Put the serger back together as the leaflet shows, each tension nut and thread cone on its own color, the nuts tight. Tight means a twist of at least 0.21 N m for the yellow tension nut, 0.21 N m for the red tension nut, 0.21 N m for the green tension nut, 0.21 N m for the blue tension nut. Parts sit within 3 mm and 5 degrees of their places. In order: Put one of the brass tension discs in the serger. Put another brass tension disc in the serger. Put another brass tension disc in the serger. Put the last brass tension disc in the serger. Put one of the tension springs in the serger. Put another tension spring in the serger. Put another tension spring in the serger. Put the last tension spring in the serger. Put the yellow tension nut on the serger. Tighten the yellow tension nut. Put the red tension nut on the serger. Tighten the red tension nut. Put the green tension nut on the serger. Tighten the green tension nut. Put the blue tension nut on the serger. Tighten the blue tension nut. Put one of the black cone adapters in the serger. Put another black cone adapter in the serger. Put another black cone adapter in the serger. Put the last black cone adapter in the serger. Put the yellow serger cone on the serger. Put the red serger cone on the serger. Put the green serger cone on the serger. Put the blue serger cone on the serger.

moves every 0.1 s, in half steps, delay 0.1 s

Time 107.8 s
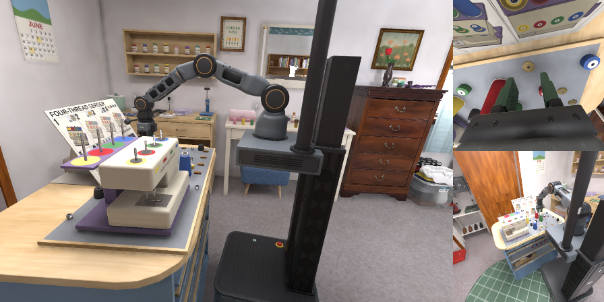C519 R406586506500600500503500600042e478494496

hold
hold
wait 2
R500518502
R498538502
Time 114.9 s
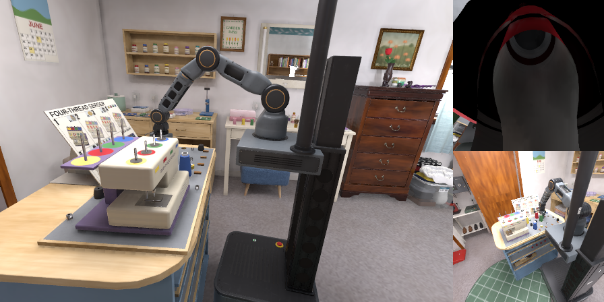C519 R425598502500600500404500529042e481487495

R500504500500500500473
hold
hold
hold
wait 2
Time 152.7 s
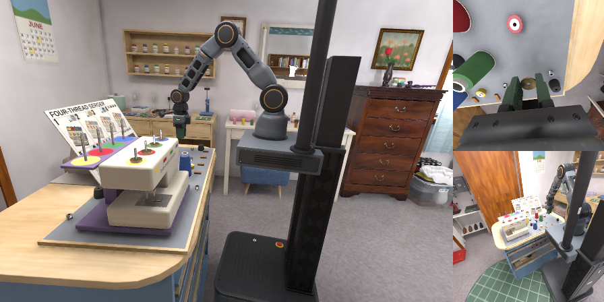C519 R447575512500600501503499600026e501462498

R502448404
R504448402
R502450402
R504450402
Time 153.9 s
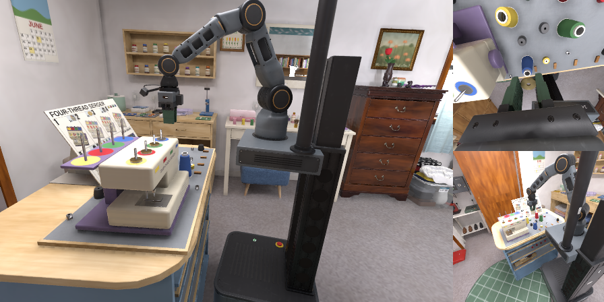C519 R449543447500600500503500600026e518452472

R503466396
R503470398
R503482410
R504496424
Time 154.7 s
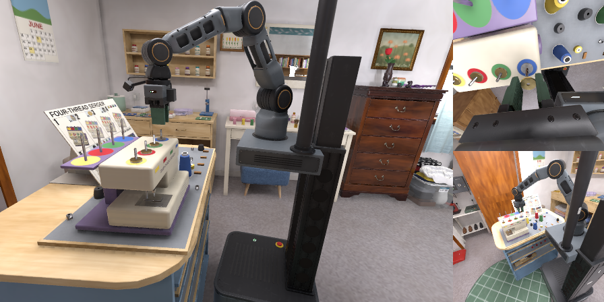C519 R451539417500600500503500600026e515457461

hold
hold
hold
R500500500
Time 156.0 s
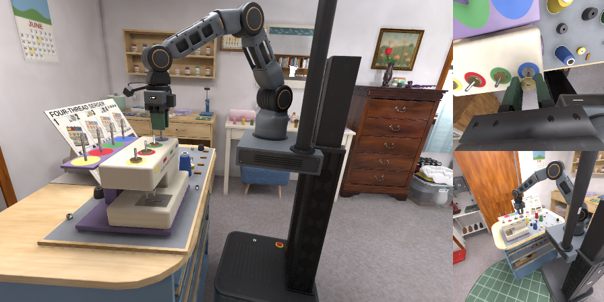C519 R451543416500600500503500600026e514458460

R500508500
hold
hold
hold
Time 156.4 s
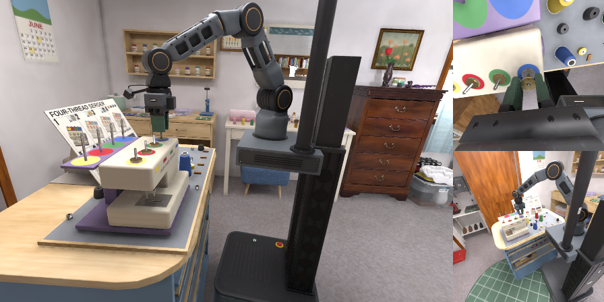C519 R451544416500600500503500600025e513458459

R500512502
R500524502
R500528500
R500524500
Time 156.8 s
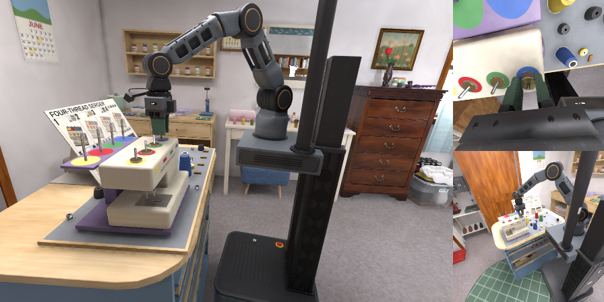C519 R451548416500600500503500600025e512459459

R500518500
R500512500500502500511
hold
R500502500500500500500
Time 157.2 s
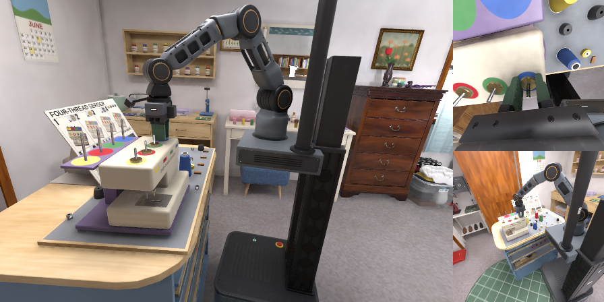C519 R451550416500600500504500600025e511460458

hold
hold
hold
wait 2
R500480500
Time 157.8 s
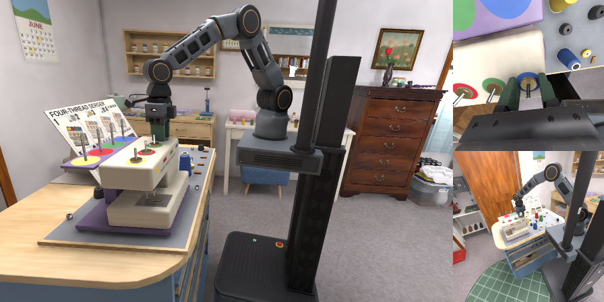C519 R451551416500600500504500600036e511460458

R502462500
R506452501
R515456503500500502492
R536476505501500504500
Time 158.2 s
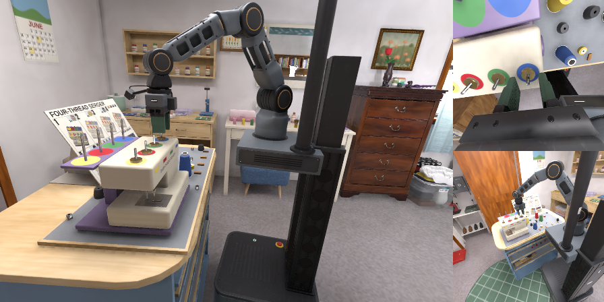C519 R452542417500600500504500600036e515457460

R559500509501500506500
R578522512500500512500
R590534515501500516500
R597544516501500518500
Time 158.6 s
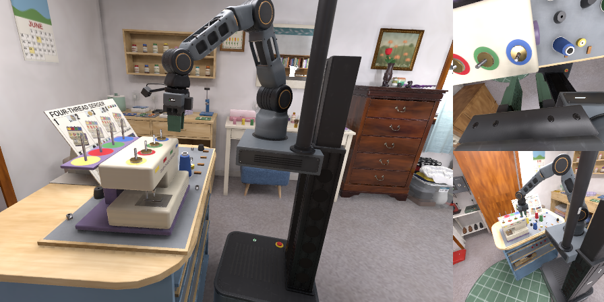C519 R467545419491600500504500600028e526450464

R595552517502500520500
R583568517500500520500
R564582514500500520500
R537590511501500518500
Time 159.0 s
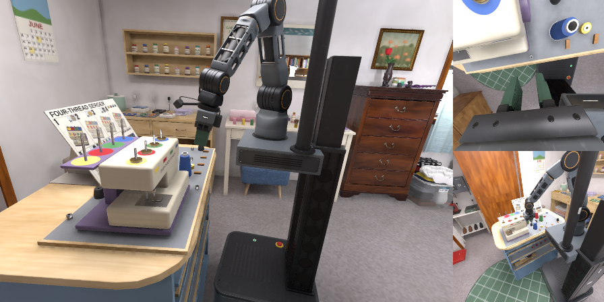C519 R484559422476597501504500600028e533448464

R514590510501500516500
R500590508501500516500
R487588505501500514500
R480582502500500510500
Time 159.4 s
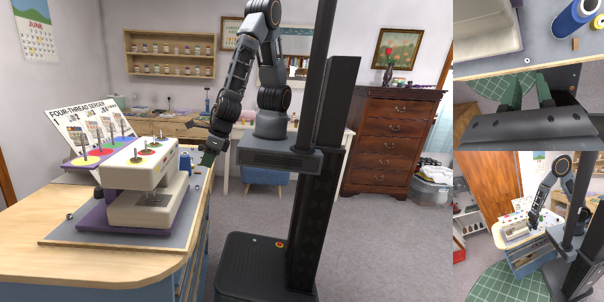C519 R485578424465594502503499600028e525456452

R476570502
R480552502498500502500
R486532501498500502500
R492516500
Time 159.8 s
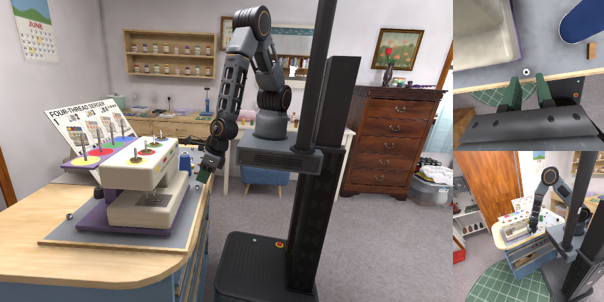C519 R482590424463593502503500600028e518463445

R494504499
hold
R498500500
hold
hold
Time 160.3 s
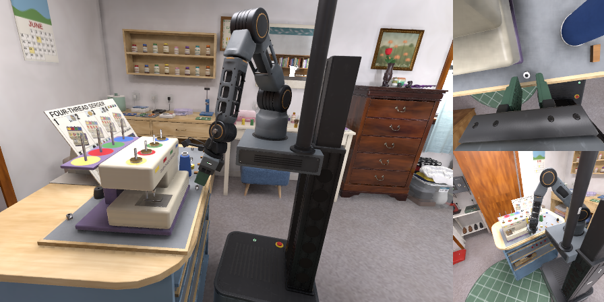C519 R481591424463593501503500600028e516465444

R495510497
R489522496
R487526496
R490524500
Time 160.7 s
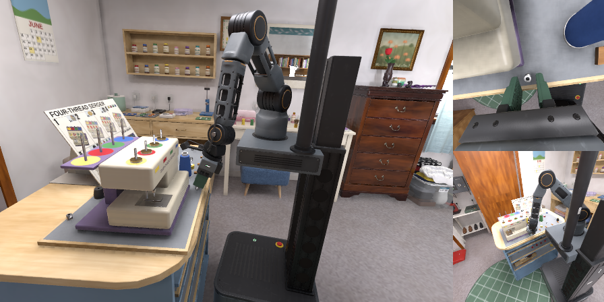C519 R479594424463593502503500600028e515467443

R494516501
R496510501
hold
R498502500
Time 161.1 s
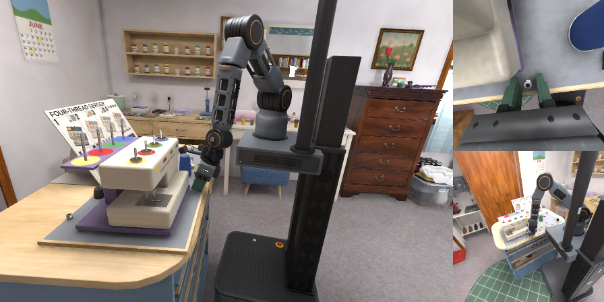C519 R478597424463593501503500600028e512470441

R498502500500502500472
hold
hold
hold
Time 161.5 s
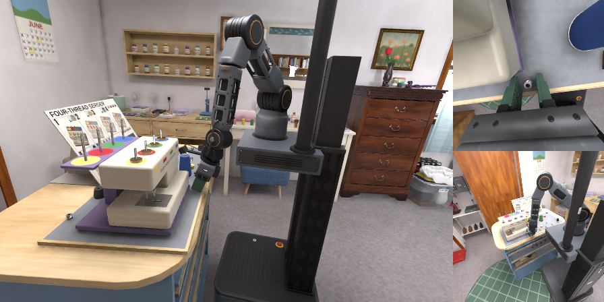C519 R478597423463593501504500600021e512470441

R500502500
hold
hold
hold
hold
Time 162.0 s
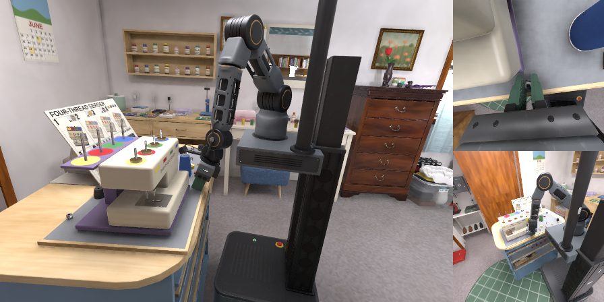C519 R478597423463593501504500600012e512470441

hold
R504486501
R510466500
R518440497
R522424496
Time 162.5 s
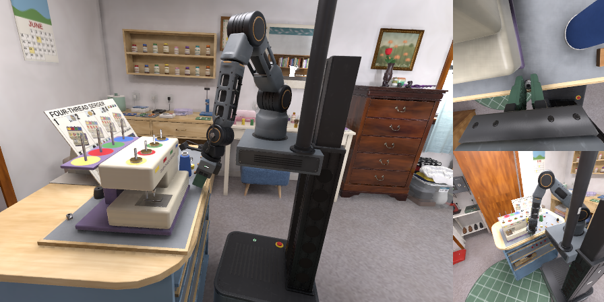C519 R479592423463593502504500600012e514467442

R517408491
R510402486
R501400475
R490400467
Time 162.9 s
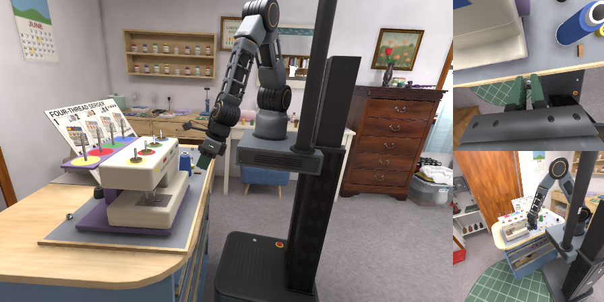C519 R482570420462593501504500600012e528453455

R476406458
R462416450
R450426442
R444434439
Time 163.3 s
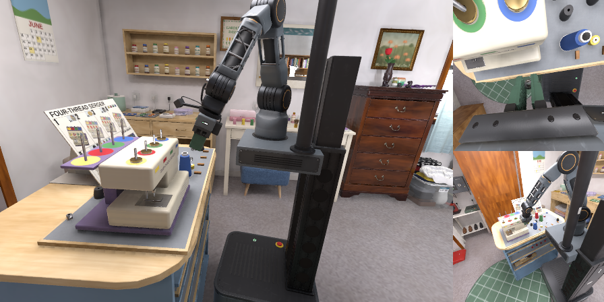C519 R477554412463593502504500600012e532450460

R437444437
R431450436
R429456434
R430458434
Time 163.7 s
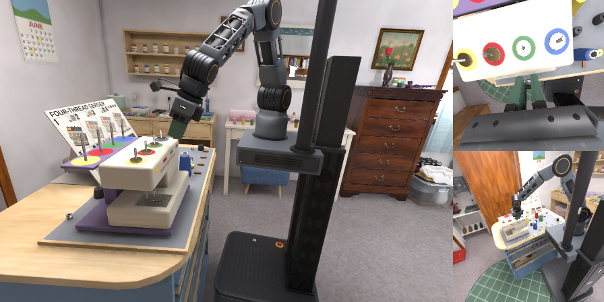C519 R463542399463593502504500600012e528453456

R440468442
R450478450
R465498466
R478514480
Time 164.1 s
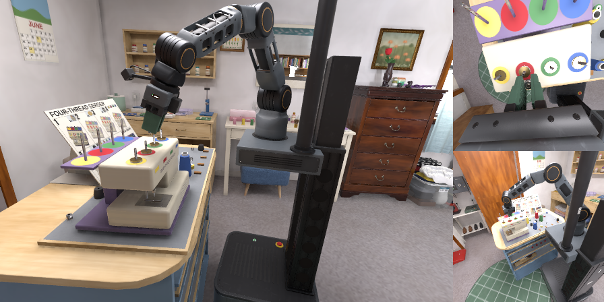C519 R451536387463593502504500600012e521460448

R490518492
R498514498
hold
hold
